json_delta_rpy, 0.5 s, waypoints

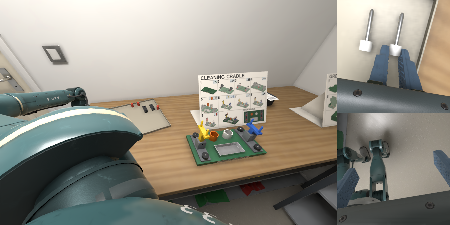R 329 -318 321, 0 0 -100, 0 -100 0, 110. L 44 622 27, -9 -28 -96, -96 29 0, 15. Base. Head 49 37. Camera 86 66 468, 52 60 -60, 76 -65 0

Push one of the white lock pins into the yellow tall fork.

{"right": {"position": {"x": -0.1, "y": -0.4, "z": 0.2}}, "left": {"position": {"x": 63.7, "y": -77.8, "z": 44.1}, "rotation": {"roll": -0.9, "pitch": 0.3, "yaw": -29.1}, "grip": 0.00}, "base": {"forward": 0.1, "left": 0.0, "turn_left": 0.0}}
